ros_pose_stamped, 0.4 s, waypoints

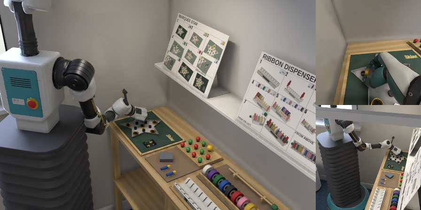R 593 -270 36, 55 16 -82, 29 -96 1, 15, tips 15 26 124, 16 68 125, 6 44 68, -10 40 60, -21 39 55. Base. Camera -1188 -743 1160, 85 18 -49, 21 -98 1
pose: {position: {x: 0.5926, y: -0.2703, z: 0.0364}, orientation: {x: -0.943, y: -0.143, z: -0.298, w: 0.041}}
gripper: {position: 0.0151}
thumb: {thumb_x: 0.0151, thumb_y: 0.0261, thumb_z: 0.1238}
index: {index_x: 0.0155, index_y: 0.0684, index_z: 0.1248}
middle: {middle_x: 0.0063, middle_y: 0.0439, middle_z: 0.0677}
ring: {ring_x: -0.0098, ring_y: 0.0401, ring_z: 0.0604}
little: {little_x: -0.0209, little_y: 0.0394, little_z: 0.0546}
base: {forward: 0.0000, left: 0.0000, turn_left: 0.000}

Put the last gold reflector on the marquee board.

pose: {position: {x: 0.5922, y: -0.2704, z: 0.0426}, orientation: {x: -0.943, y: -0.143, z: -0.298, w: 0.041}}
gripper: {position: 0.0004}
thumb: {thumb_x: 0.0160, thumb_y: 0.0347, thumb_z: 0.1220}
index: {index_x: 0.0165, index_y: 0.0599, index_z: 0.1229}
middle: {middle_x: 0.0063, middle_y: 0.0439, middle_z: 0.0651}
ring: {ring_x: -0.0098, ring_y: 0.0410, ring_z: 0.0570}
little: {little_x: -0.0208, little_y: 0.0400, little_z: 0.0527}
base: {forward: 0.0001, left: -0.0001, turn_left: 0.000}
